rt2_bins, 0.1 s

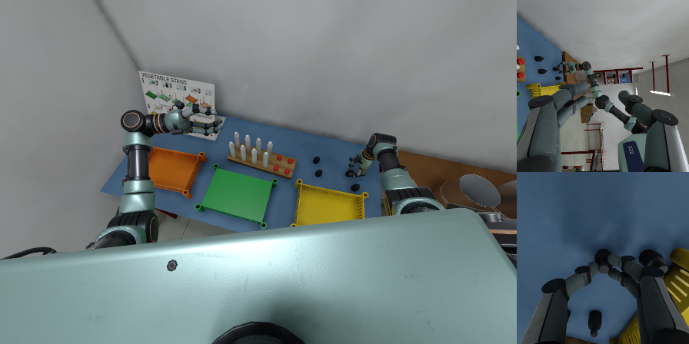R 465 -528 45, 0 0 -100, -100 -7 0, 12, tips 0 -14 145, 12 15 147, -12 15 147. L 524 85 416, 0 -100 0, -12 0 99, 44, tips 0 31 146, 12 -29 147, -12 -30 147. Base. Camera 117 -8 827, 45 -5 -89, -11 -99 0

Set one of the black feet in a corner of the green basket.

0 128 128 128 128 128 128 255 128 128 128 128 128 128 128 128 128 128 128 128 128 128 128 166 128 128 128 128 128 128 128 128 128 128 128 128
